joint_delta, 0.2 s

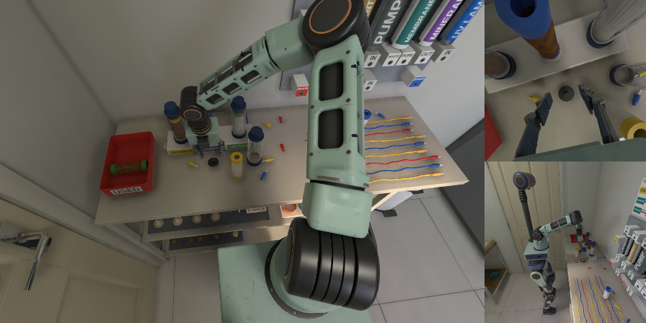R joints 19 62 58 113 -82 54 -92, 476 176 68, 15 -6 -99, -6 -100 5, 64. Torso joints 439. Base. Head -8 57. Camera -11 125 742, 54 -7 -84, -13 -99 0

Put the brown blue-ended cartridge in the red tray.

R457466474539409505643500 T501 B500500500
